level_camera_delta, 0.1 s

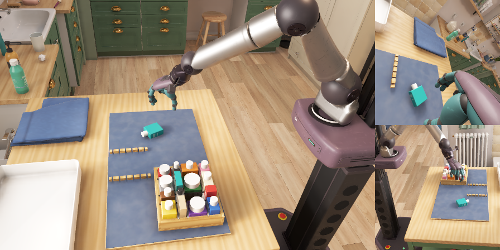R -49 677 962, 8 99 14, -91 1 42, 69, tips 15 4 124, 23 89 125, 6 89 125, -10 40 66, -21 39 60. Base. Camera 872, 4 63 78, 100 -6 0

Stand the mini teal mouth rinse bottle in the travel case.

R478534514511524495499t500500500i500501500m500500500r500500500l500500500 B500500500
